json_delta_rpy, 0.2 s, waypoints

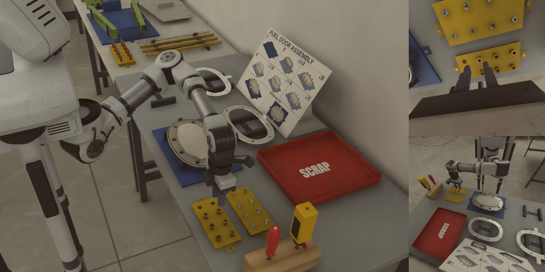R 565 -241 923, 0 0 -100, -1 -100 0, 29. Base. Camera 191 -951 1788, 33 71 -62, 91 -41 1

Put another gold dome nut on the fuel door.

{"arm": {"position": {"x": 0.3, "y": -6.6, "z": -9.0}, "rotation": {"roll": -0.4, "pitch": 0.0, "yaw": 0.3}}, "base": {"forward": 0.0, "left": 0.1, "turn_left": 0.0}}
